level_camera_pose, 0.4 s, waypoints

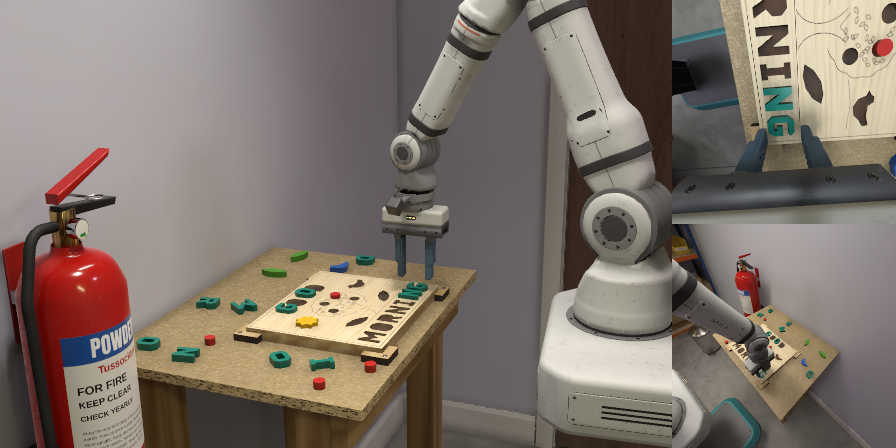R 128 525 1447, 0 100 0, -92 0 40, 41. Base. Camera 579, -1 29 96, 100 3 0
R532631612500600500408500540041 B500500500

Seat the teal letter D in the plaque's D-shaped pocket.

R516628649500600500407500536041
